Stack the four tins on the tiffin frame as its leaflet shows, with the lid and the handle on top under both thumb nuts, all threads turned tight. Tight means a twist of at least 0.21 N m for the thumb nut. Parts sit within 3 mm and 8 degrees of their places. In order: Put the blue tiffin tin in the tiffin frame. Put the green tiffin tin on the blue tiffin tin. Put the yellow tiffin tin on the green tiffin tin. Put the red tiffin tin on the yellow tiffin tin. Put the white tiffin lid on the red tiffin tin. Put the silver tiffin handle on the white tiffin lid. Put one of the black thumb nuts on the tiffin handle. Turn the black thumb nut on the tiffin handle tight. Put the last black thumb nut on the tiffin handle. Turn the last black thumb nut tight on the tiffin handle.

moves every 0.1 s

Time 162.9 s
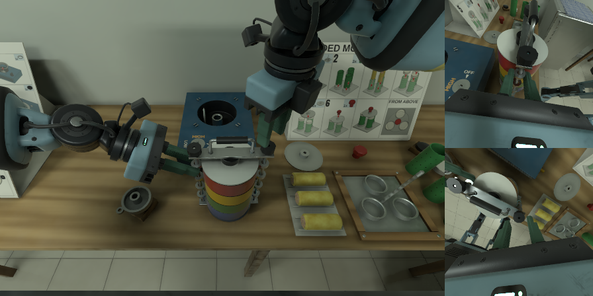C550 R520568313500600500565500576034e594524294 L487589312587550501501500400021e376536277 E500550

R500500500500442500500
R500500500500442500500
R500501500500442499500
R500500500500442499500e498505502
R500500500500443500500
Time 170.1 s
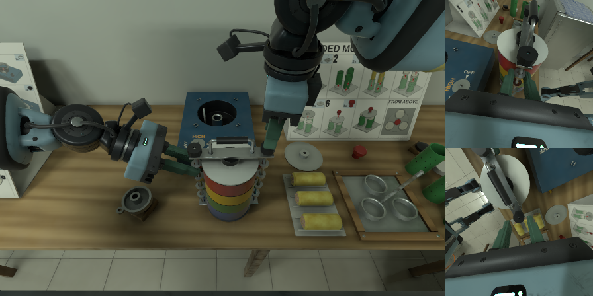C550 R520568313500600500510500600034e595523294 L487590312587550501501500400021e376536277 E500550

R500500500500444500500
R500500500500445500500
R500500500500445499500e500508502
R500500500500444499500
R500500500500444500500
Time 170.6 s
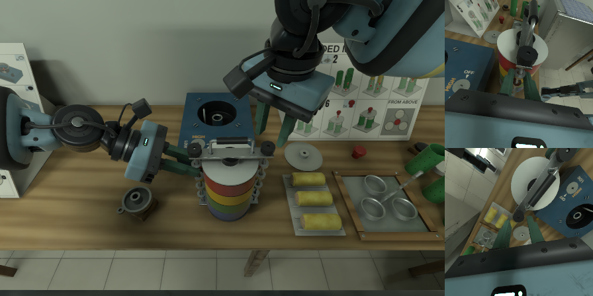C550 R520569313500600501418500558034e594528296 L487590312587550501501500400021e376536277 E500550

R500501500499444500500e498506502
R500500500499444499500
R500500500500445500500
R499500500500445500500
R500500500500444500500
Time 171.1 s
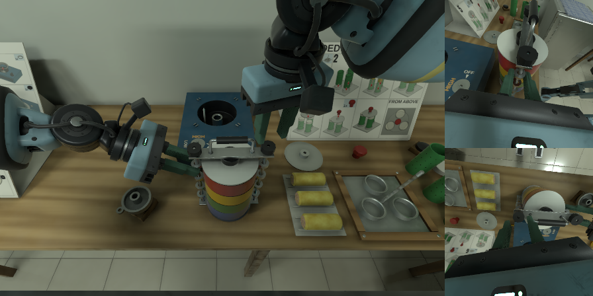C550 R520568313500600500409500458034e593532297 L487589312587550501501500400021e376536277 E500550

R500500500500446500500e499505501
R500500500500463500500
R500500500500485499500
hold
hold
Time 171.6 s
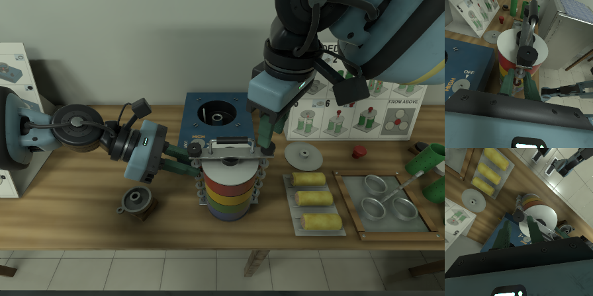C550 R520568313500600500435500424034e593534297 L487590312587550501501500400021e376536277 E500550

R500514500500500500500e504497498
R500526500e507499497
R501520500
R500507500500499500466
R500501500
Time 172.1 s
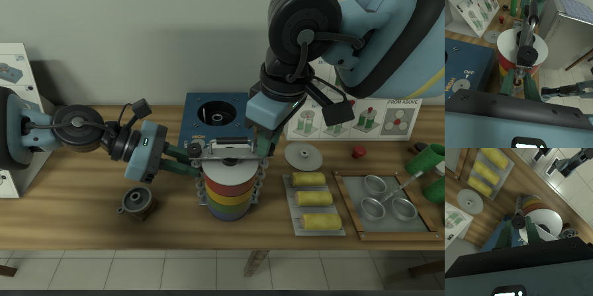C550 R520576313500600500436500423026e594534297 L487590312587550501501500400021e376536277 E500550

hold
hold
R500500500500505500500
R500500500500525500500
R500500500500547501500
